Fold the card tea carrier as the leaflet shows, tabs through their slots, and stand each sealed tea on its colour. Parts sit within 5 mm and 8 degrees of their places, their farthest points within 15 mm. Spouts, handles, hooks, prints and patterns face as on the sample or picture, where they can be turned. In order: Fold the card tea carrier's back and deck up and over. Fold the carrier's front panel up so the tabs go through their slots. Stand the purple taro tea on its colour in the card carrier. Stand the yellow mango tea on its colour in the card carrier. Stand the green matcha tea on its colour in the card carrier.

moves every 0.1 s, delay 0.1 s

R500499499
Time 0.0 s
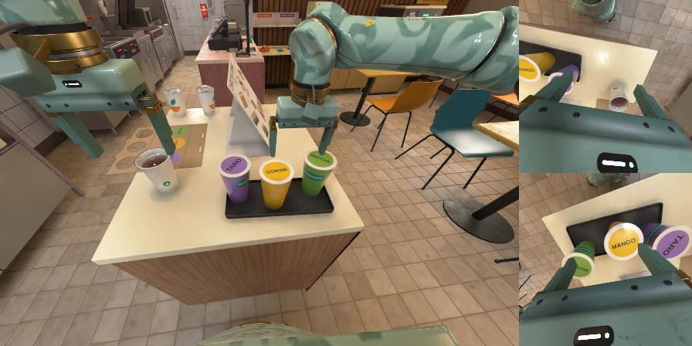C545 R524568337500600499400500492110e590512307 L449546311499600500400499492110e387510278

R500495499500502500500
R500488500500504500500 L500499499
R500483500501505500500
R500482499501505500500
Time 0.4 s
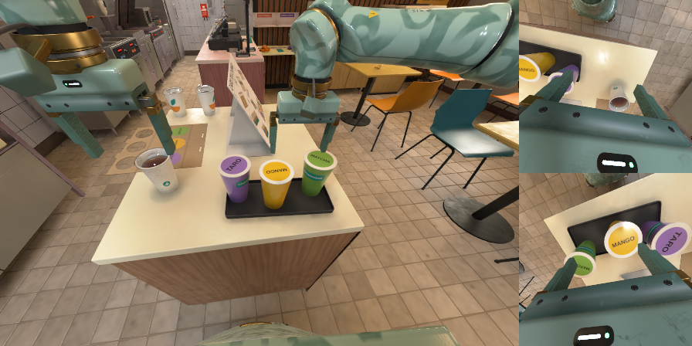C545 R524564337500600499400500496110e590511307 L449546311499600500400499492110e387510278

R500487499500504500500
R500495500500502500500
R500499500
hold
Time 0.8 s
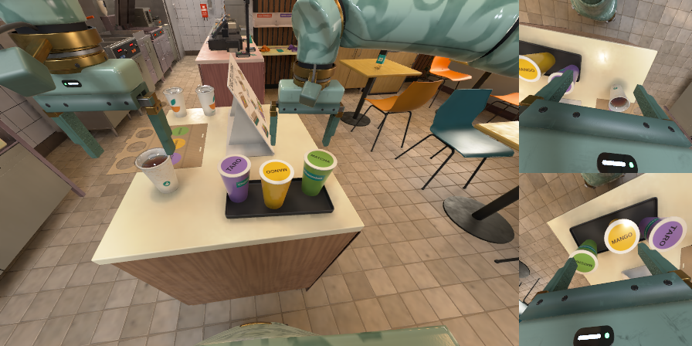C545 R524560337500600500400500501110e589508306 L449546311499600500400499492110e387510278

hold
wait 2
B499505498
B498513496
B498522493
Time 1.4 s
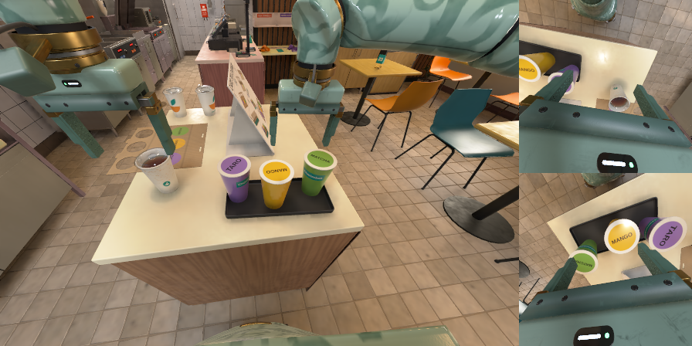C545 R524560337500600500400500500110e589508305 L449546311499600500400499492110e387510277

B497529490
B496536487
B495541486
R500499499 L500500499 B495545485
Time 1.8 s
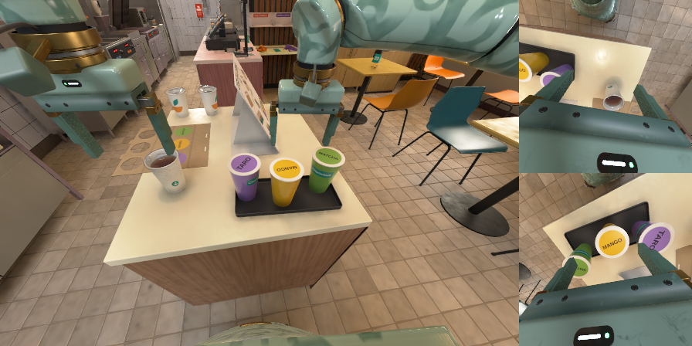C545 R524560337500600500400500500110e589508306 L449546311499600500400499492110e387510278

B495548484
B495549483
B495549483
B495546484
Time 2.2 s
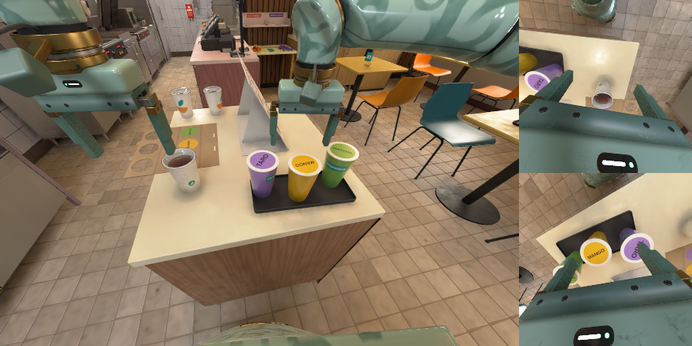C545 R524560337500600500400500500110e590508306 L450546311499600500400499492110e387510278

B495542485
B495537487
B496531490
B497523493
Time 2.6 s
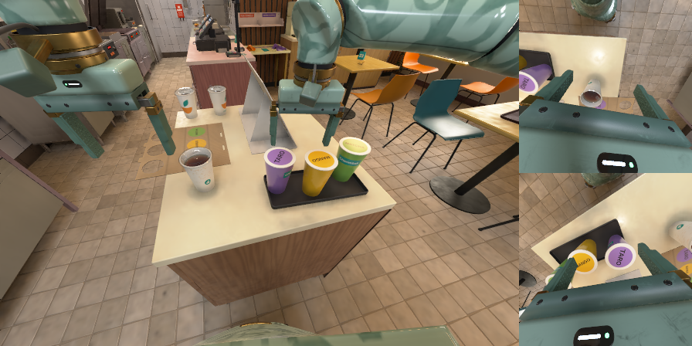C545 R524560337500600500400500500110e590508306 L450546311499600500400499492110e388510278

B499515495
B500507497
B499505498
B497509497
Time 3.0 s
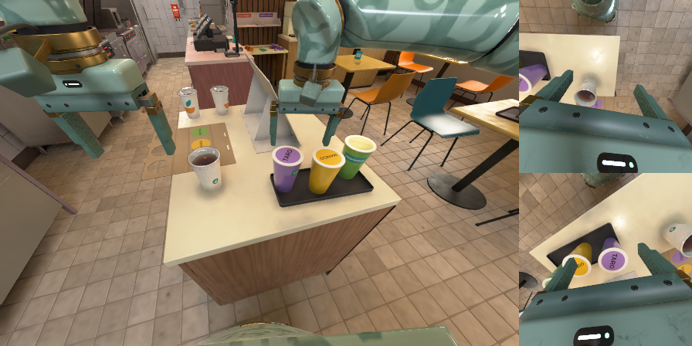C545 R524560337500600500400500500110e590508306 L450546311499600500400499492110e388510278

B495517494
B494526491
B492533489
B491537487
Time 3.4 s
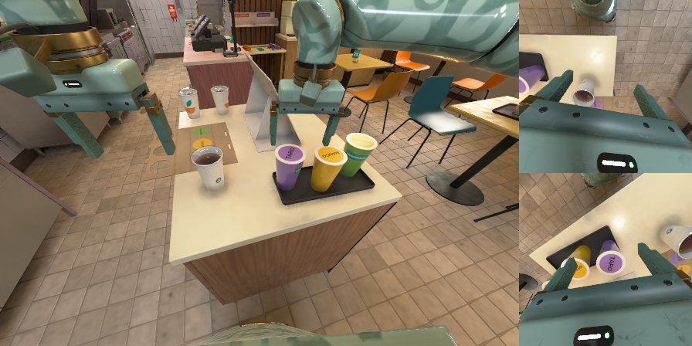C545 R524560337500600500400500500110e589508306 L449546311499600500400499492110e387510278

B490541485
B490544484
B489546484
B489546484
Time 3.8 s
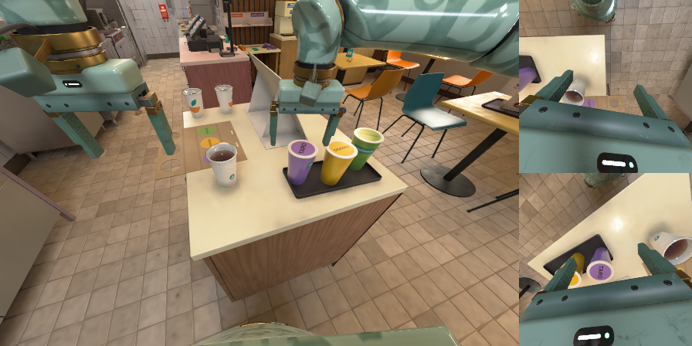C545 R524560337500600500400500500110e589508306 L449546311499600500400499492110e387510278

B489545484
B490542485
B491538487
B492533489
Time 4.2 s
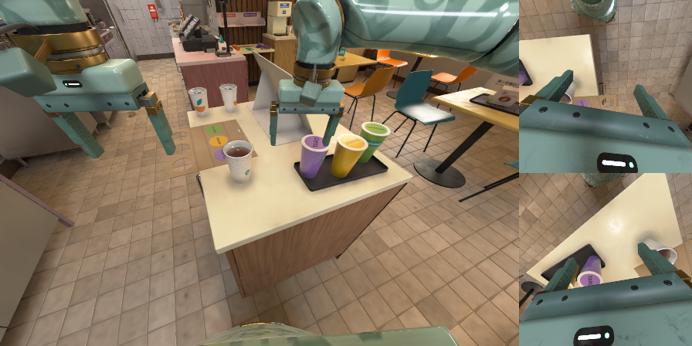C545 R524560337500600500400500500110e590508306 L450546311499600500400499492110e388510278

B494526491
B496519493
B497511496
B499505498
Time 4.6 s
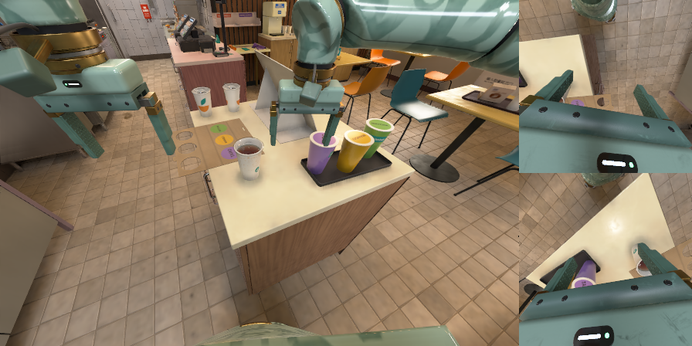C545 R524560337500600500400500500110e590508306 L450546311499600500400499492110e388510278

B500507497
B502516494
B503527491
B504537488
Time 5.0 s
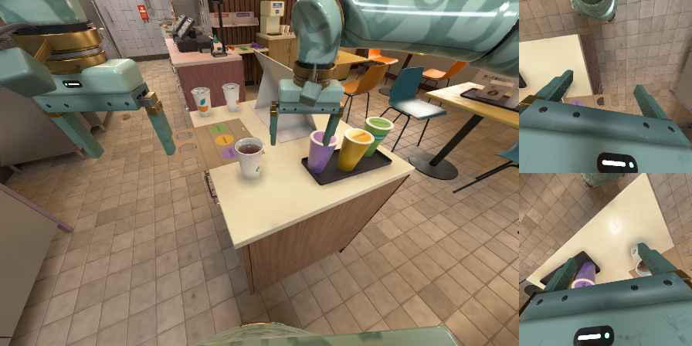C545 R524560337499600500400499500110e588508306 L449546311499600500400499492110e386510278

B504544484
B505549482
B506552481
B506553481
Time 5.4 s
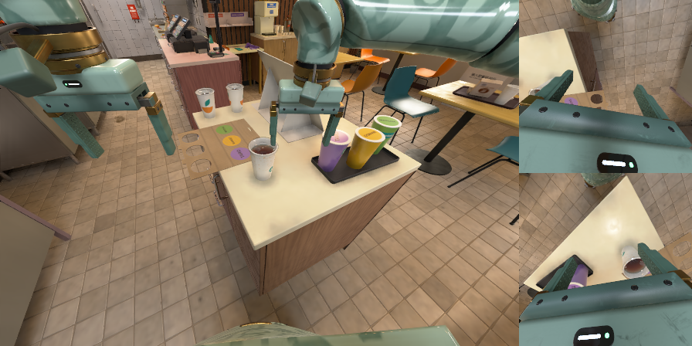C545 R524560337500600500400500500110e589508306 L449546311499600500400499492110e387510278

B506552482
B505549483
B504544485
B504537487
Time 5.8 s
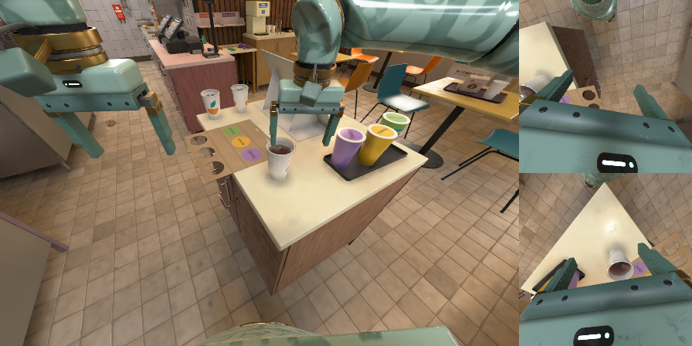C545 R524560337500600500400500500110e590508306 L450546311499600500400499492110e388510278

B503527490
B502517494
B501507497
B502503498
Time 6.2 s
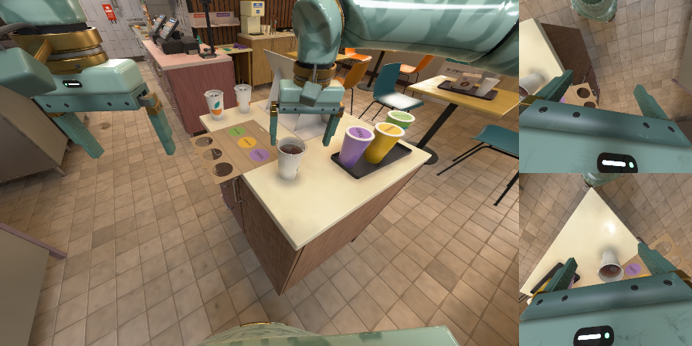C545 R524560337500600500400500500110e590508305 L450546311499600500400499492110e388510278

B505505497
B510510495
B514514493
B517518491
